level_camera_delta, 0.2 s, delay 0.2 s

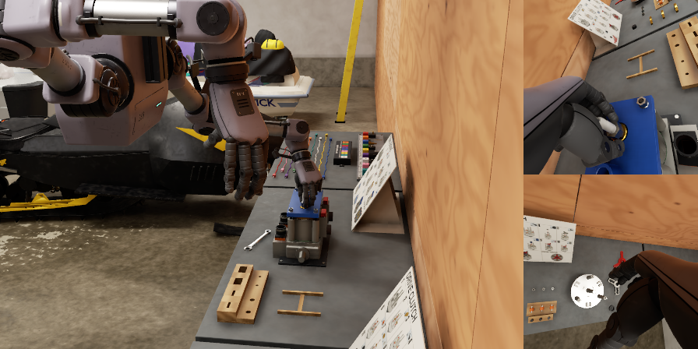R -56 302 895, -36 89 29, 61 46 -64, 96, tips 15 -12 123, 26 105 124, 5 106 125, -16 106 122, -40 102 103. L 125 759 1861, -1 100 2, -34 -2 94, 24, tips 15 -27 124, 22 -67 125, 5 -66 125, -12 -42 57, -27 -39 53. Base. Camera 1753, -1 33 94, 100 2 0

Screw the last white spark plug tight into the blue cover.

R500500500500500500500t500500500 L500499497499412498502t500501500i500499500m500498501r500502509l500502506 B500500500
